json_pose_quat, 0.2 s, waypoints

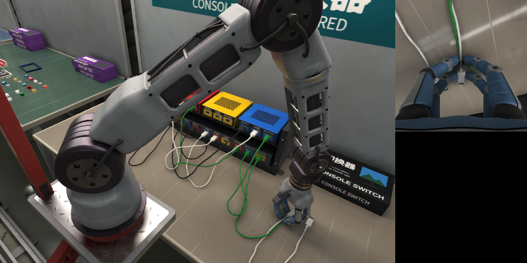R 616 -357 815, 0 0 -100, 39 92 0, 8, tips 19 -11 147, 18 13 147, -18 16 147, -18 -15 147. Base. Camera 66 -386 1481, 66 46 -59, 58 -81 2
{"arm": {"position": [0.616, -0.357, 0.815], "rotation": [0.002, 0.199, 0.980, -0.002], "gripper": 0.008, "thumb": [0.019, -0.011, 0.147], "index": [0.018, 0.013, 0.147], "middle": [-0.018, 0.016, 0.147], "ring": [-0.018, -0.015, 0.147]}, "base": [0.000, 0.000, 0.000]}

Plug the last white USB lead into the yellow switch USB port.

{"arm": {"position": [0.616, -0.357, 0.812], "rotation": [0.001, 0.199, 0.980, -0.001], "gripper": 0.000, "thumb": [0.019, -0.005, 0.147], "index": [0.018, 0.008, 0.147], "middle": [-0.018, 0.015, 0.147], "ring": [-0.018, -0.014, 0.147]}}
